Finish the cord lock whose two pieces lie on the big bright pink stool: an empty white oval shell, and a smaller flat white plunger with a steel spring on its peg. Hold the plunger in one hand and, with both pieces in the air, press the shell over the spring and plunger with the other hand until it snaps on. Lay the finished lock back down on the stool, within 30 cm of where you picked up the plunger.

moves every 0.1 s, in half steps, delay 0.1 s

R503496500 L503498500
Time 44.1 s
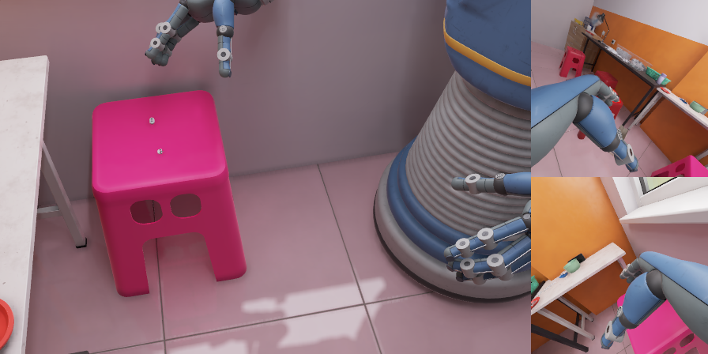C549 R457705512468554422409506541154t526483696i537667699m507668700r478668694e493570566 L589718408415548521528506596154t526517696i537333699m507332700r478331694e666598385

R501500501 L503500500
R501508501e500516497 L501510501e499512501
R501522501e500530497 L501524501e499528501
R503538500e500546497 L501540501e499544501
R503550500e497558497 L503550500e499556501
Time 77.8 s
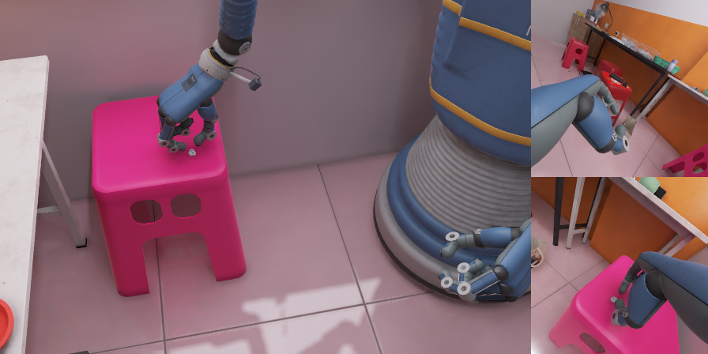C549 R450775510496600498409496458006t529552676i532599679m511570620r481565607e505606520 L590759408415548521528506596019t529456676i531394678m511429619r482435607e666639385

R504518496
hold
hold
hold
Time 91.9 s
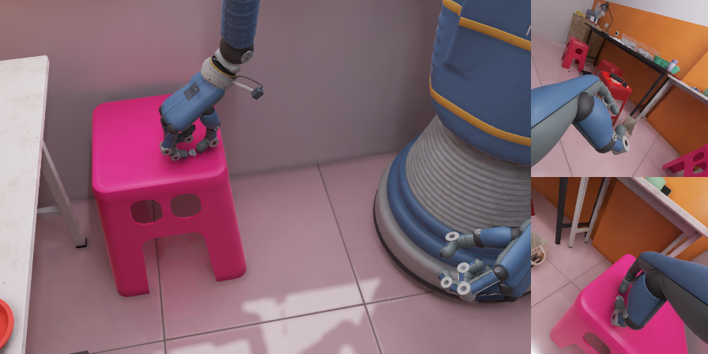C549 R451779509496600498410496457009t529550676i532600679m511570617r482565605e504609518 L590759408415548521528506596019t529456676i531394678m511429619r482435607e666639385

Rm500501502r500500501
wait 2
R501498501
R500498506
R498500507499502501500
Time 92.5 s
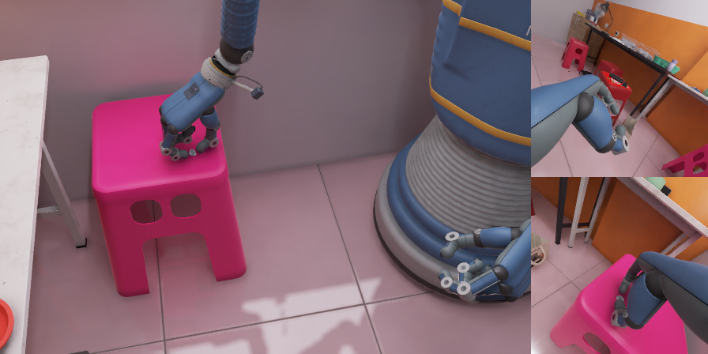C549 R451779509496600498410496457009t529550676i532599679m511570619r481565606e504610518 L590759408415548521528506596019t529456676i531394678m511429619r482435607e666639385

hold
R500500503
hold
Rt500505500i500495500
hold
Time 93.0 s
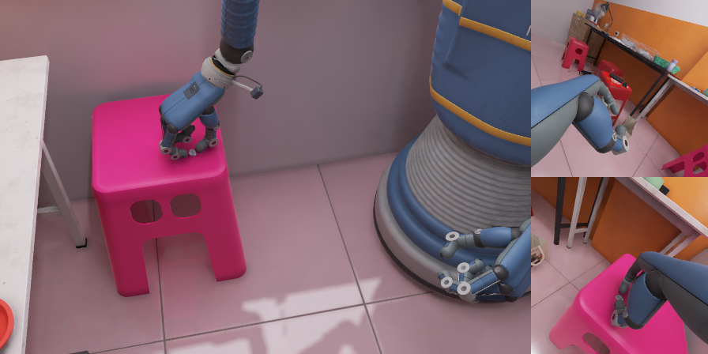C549 R450779510495600498409495458009t529550676i532599678m511570619r481565606e504610519 L590759408415548521528506596019t529456676i531394678m511429619r482435607e666639385

Ri500495500
Rt500503500i500495500
hold
Rt500503500i500496500
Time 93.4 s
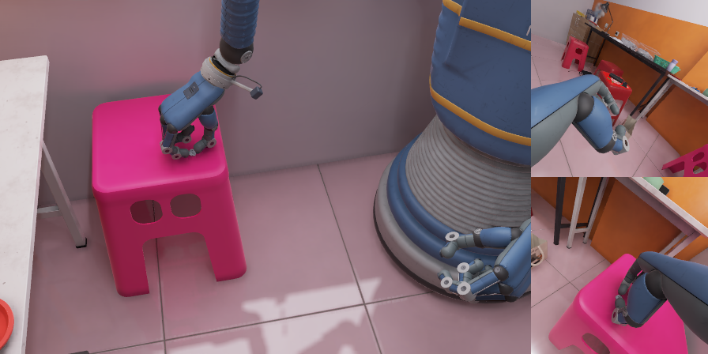C549 R450779510495600498409495458000t529556676i533592678m511570619r481565606e504610519 L590759408415548521528506596019t529456676i531394678m511429619r482435607e666639385

Rt500499500i500501500
Rt500501499i500499499m500500498r500500498
Ri500498499m500499495r500500495
Rm500499495
